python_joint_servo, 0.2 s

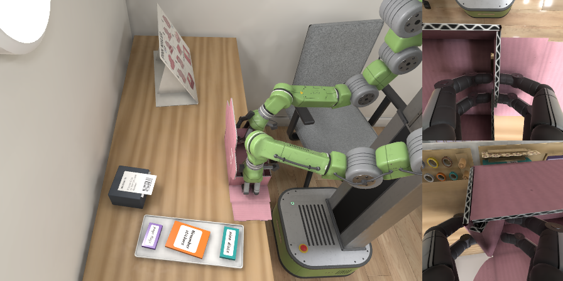R joints -5 -25 36 86 161 76 75, 515 -147 27, 53 9 -85, 1 99 11, 35, tips 19 -25 129, 18 26 129, -18 20 129, -18 -22 129. L joints -18 7 23 65 141 116 69, 505 58 -3, 1 0 -100, 2 100 0, 4, tips 18 12 127, 18 -8 127, -18 -9 127, -18 10 127. Torso joints 764. Base. Camera 721 608 976, -7 -61 -79, -100 5 5
right.servo_j([-0.090, -0.431, 0.621, 1.498, 2.817, 1.329, 1.315])
right.gripper.move(0.035)
right.move_thumb(0.019, -0.025, 0.129)
right.move_index(0.018, 0.026, 0.129)
right.move_middle(-0.018, 0.020, 0.129)
right.move_ring(-0.018, -0.022, 0.129)
left.servo_j([-0.318, 0.128, 0.402, 1.130, 2.467, 2.023, 1.197])
left.gripper.move(0.004)
left.move_thumb(0.018, 0.012, 0.127)
left.move_index(0.018, -0.008, 0.127)
left.move_middle(-0.018, -0.009, 0.127)
left.move_ring(-0.018, 0.010, 0.127)
torso.move(0.764)
base.move(0.000, 0.000, 0.000)

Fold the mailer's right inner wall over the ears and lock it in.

right.servo_j([-0.150, -0.465, 0.560, 1.536, 2.756, 1.114, 1.466])
right.gripper.move(0.026)
right.move_thumb(0.019, -0.021, 0.128)
right.move_index(0.018, 0.020, 0.128)
right.move_middle(-0.018, 0.016, 0.128)
right.move_ring(-0.018, -0.016, 0.128)
left.servo_j([-0.316, 0.131, 0.386, 1.118, 2.479, 2.003, 1.205])
left.gripper.move(0.048)
left.move_thumb(0.018, 0.034, 0.132)
left.move_index(0.018, -0.034, 0.130)
left.move_middle(-0.018, -0.034, 0.130)
left.move_ring(-0.018, 0.033, 0.130)
